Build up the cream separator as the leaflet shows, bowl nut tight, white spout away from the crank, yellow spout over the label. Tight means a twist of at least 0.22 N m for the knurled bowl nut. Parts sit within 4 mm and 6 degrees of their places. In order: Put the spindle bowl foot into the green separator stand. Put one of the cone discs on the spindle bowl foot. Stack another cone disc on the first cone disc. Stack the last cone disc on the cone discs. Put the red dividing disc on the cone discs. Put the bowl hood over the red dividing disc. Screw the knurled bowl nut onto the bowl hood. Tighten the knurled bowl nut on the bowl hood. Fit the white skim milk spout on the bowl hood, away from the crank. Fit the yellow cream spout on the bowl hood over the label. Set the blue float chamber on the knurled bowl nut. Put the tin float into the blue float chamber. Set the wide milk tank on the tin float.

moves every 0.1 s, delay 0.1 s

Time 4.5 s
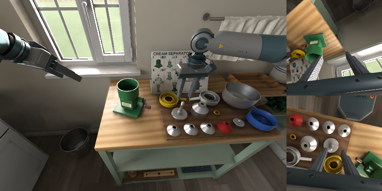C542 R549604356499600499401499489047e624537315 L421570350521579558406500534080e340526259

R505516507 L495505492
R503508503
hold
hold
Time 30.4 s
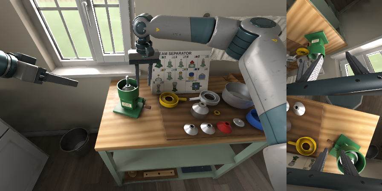C542 R500594368500600501401500489044e579530336 L419572347530571564409500542080e335534250

R565534465499500500503
R564534465
R564534466
R564534466
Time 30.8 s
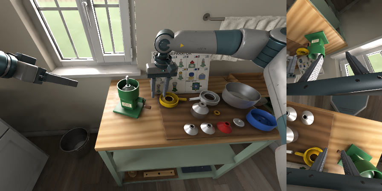C542 R519605357500600501401500489047e600535330 L419572347530571564409500542080e334535250

R564533466e558521467
R563533465e558521463
R562533466499500500503e555520460
R560533467
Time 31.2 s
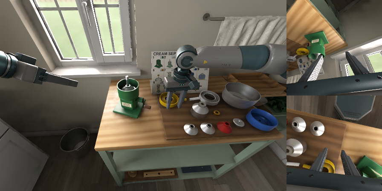C542 R538616347500600501401500489047e619541320 L419572347530571564409500542080e334535250

R555532470
R547530474
R537525480
R526521485
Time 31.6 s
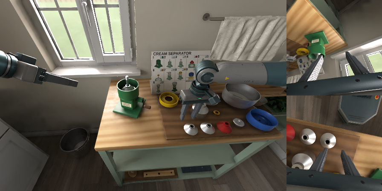C542 R555626338499600500401499489047e634548307 L419572347530571564409500542080e334535250

R516515490
hold
hold
hold
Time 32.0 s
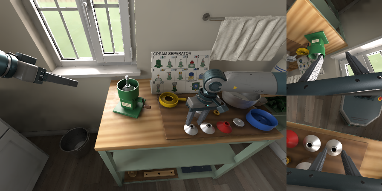C542 R561631335500600500401500489050e639551302 L419572347530571564409500542080e334535250

hold
R501499499
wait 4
R499499500
hold
hold
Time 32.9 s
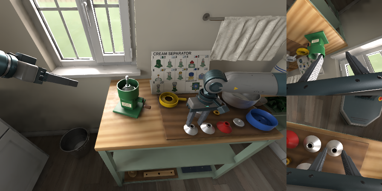C542 R562632334500600500401500489050e639552301 L419572347530571564409500542080e334534250

hold
hold
R500502499
R500505499
R500510499
